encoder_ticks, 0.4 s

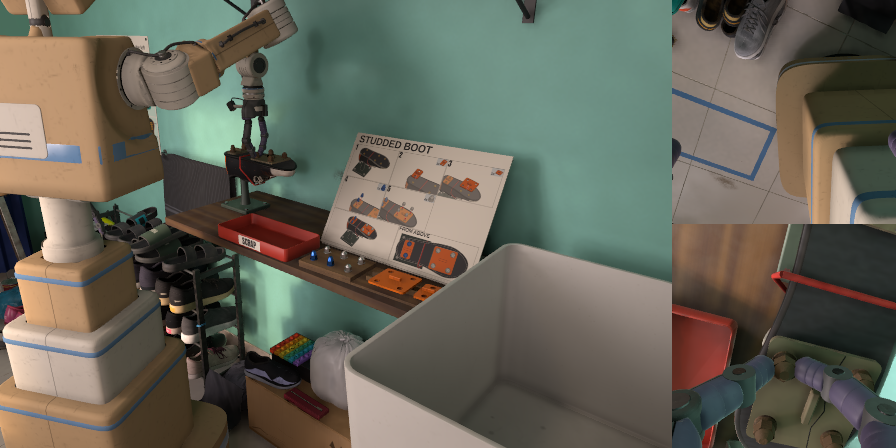R joints 119 29 -119 91 -75 23 162, 437 -274 942, 0 0 -100, 98 -22 0, 11, tips 0 -14 146, 0 14 147. L joints 2 16 -35 120 34 -115 94, 272 218 727, 0 0 -100, 0 -100 0, 126, tips 0 75 146, 0 -74 147. Torso joints 461. Base. Camera -911 -860 1269, 91 24 -35, 25 -97 0
3396,2377,697,3080,1199,2307,3888,11,0,-14,146,0,14,147,2075,2230,1655,3410,2431,743,3121,126,0,75,146,0,-74,147,461,0,0,2048

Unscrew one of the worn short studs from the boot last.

3400,2375,689,3084,1206,2310,3812,0,0,5,137,0,-15,131,2075,2230,1655,3411,2431,743,3121,126,0,75,146,0,-74,147,461,0,0,2048
